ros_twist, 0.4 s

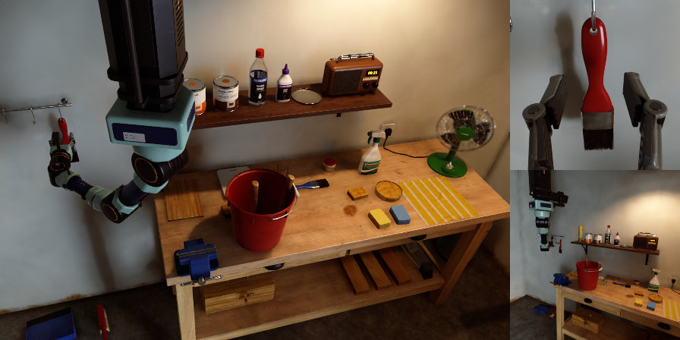R 452 540 385, 93 36 -1, 36 -93 0, 54. Base. Camera -870 -287 1420, 77 3 -64, 8 -100 5

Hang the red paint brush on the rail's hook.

twist: {linear: {x: -0.063, y: -0.023, z: 0.007}, angular: {x: 0.00, y: 0.00, z: 0.00}}
gripper: {position: 0.054}
cmd_vel: {linear: {x: 0.000, y: 0.000}, angular: {z: 0.000}}
